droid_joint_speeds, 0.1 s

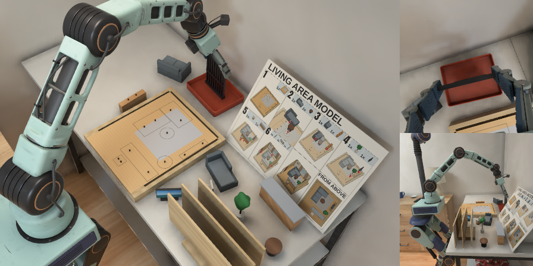R joints -12 42 -2 77 -10 40 27, 716 95 151, 39 -7 -92, -16 -99 0, 99. Torso joints 306. Base. Camera -66 -618 1143, 43 43 -79, 72 -70 1

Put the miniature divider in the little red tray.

[0.00, 0.00, 0.00, 0.00, 0.00, 0.00, 0.00, 0.36, 0.000, 0.000, 0.000, 0.00]
